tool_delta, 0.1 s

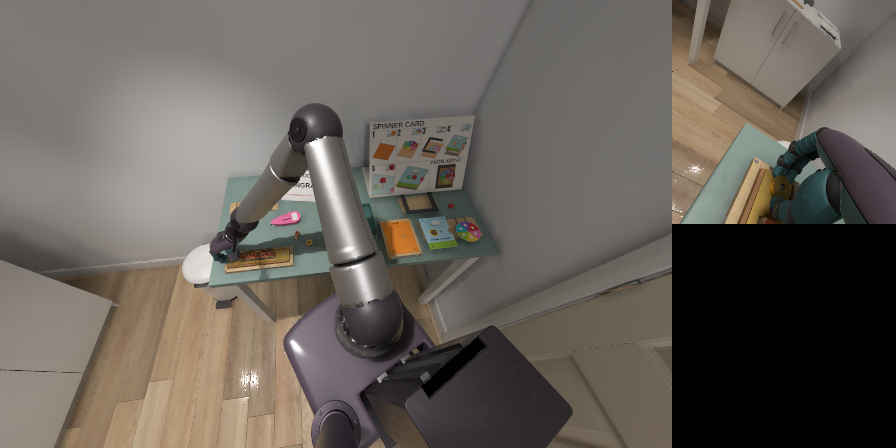R -367 750 359, 1 100 -1, -100 1 -6, 17, tips 12 30 124, 24 62 125, 6 63 124, -10 43 56, -22 42 51. Base. Head -32 56. Camera 791, 0 83 56, 100 0 0

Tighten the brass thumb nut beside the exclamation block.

R500500501499499555485t506520494i499492498m500492497r499499500l500500500 B500500500
